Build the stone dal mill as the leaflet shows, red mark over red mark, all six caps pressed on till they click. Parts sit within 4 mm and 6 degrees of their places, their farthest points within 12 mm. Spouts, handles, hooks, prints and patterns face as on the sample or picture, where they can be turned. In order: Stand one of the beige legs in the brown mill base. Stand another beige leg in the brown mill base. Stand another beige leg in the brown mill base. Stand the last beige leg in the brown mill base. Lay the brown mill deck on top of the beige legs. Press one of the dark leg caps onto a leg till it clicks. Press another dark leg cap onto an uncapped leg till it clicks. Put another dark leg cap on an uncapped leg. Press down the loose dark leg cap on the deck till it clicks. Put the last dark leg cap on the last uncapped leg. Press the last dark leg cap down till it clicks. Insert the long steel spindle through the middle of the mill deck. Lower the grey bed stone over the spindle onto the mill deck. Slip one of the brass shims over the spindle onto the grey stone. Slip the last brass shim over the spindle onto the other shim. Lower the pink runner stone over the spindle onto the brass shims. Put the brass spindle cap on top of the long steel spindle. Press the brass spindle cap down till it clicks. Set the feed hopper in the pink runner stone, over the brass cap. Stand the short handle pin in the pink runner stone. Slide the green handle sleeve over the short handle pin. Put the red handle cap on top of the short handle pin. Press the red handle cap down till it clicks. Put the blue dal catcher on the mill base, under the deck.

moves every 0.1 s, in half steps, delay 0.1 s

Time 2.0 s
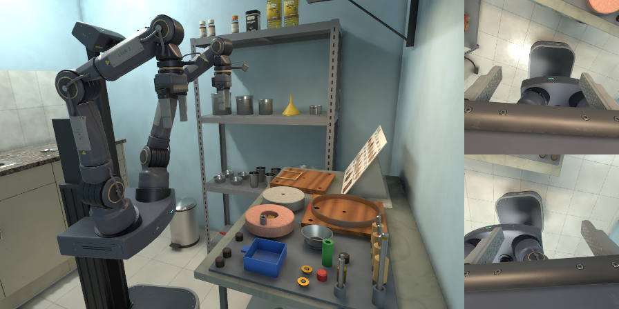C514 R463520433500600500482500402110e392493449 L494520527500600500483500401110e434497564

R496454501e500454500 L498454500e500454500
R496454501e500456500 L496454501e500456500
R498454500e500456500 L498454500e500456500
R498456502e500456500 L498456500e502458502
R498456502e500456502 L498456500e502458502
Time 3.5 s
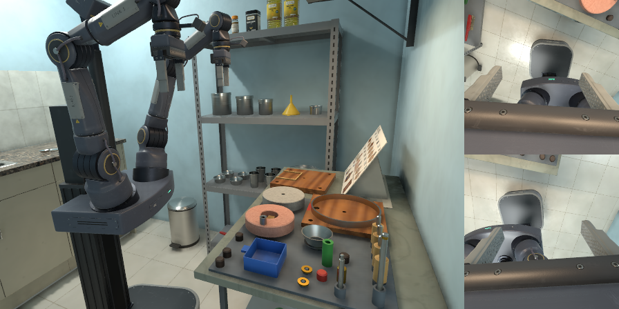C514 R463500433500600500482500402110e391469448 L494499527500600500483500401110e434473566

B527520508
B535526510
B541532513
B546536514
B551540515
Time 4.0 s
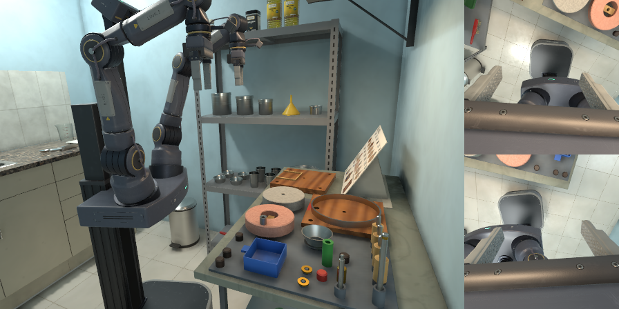C514 R485500445500600500486500401110e410469457 L512499541500600500487500401110e449473576

B554542516
B555543517
B556543517
L496498500 B555543517
B552541516
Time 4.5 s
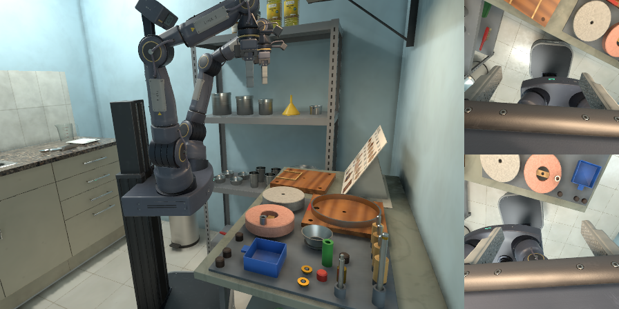C514 R520500469500600500492500400110e443469476 L542499566500600500492500400110e476473596

B549538515
B543533513
B538529511
B529522509
B521515506
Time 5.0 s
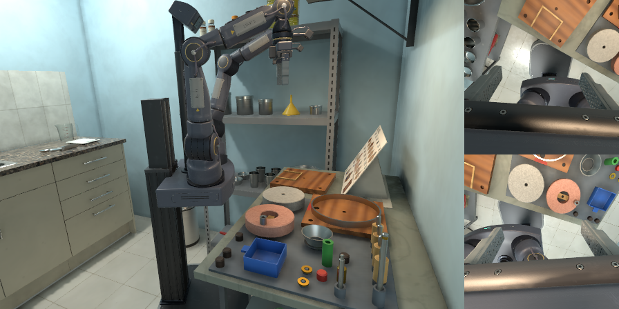C514 R547499490500600500496500400110e472469493 L564499588500600500497500400110e498473615

B512509504
hold
hold
hold
hold
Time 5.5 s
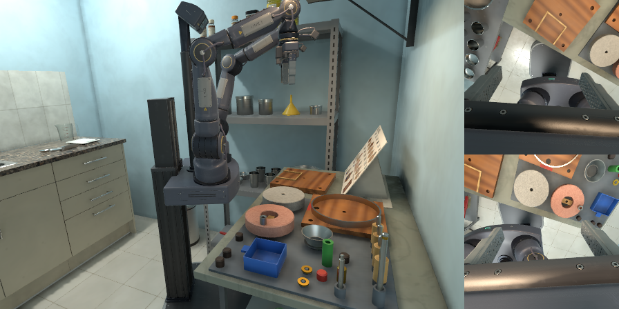C514 R551499493500600500497500400110e478469497 L568499591500600500498500400110e503473620

hold
hold
hold
hold
E495503
E474513
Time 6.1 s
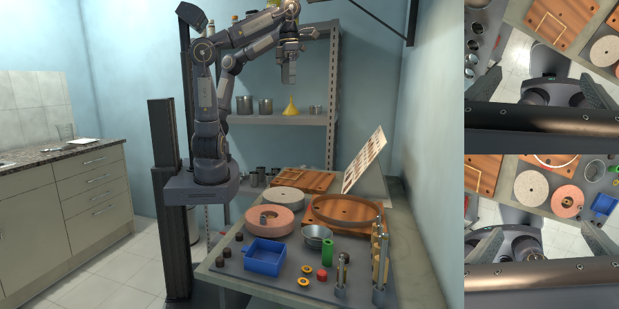C514 R552499493500600500497500400110e478469498 L568499591500600500498500400110e503473620

E443527
E412541
E397549
E403546
E431533
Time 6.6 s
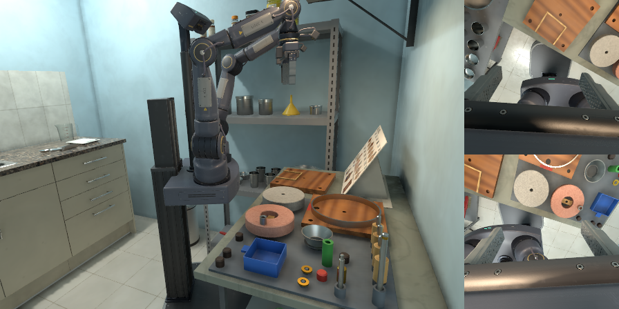C514 R552499493500600500497500400110e478469498 L568499591500600500498500400110e503473620

hold
hold
hold
hold
hold
hold
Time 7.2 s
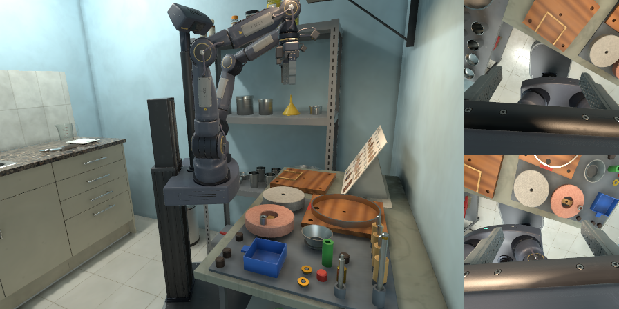C514 R552499493500600500497500400110e478469498 L568499591500600500498500400110e503473620

R501500494 L495498503
R507504488499502498500 L491500508
R517520478501506497500 L485512517
R525538465500508496460 L478526526500498500500
R535556451500510496460 L469542534
R542568443500510493460 L464552540
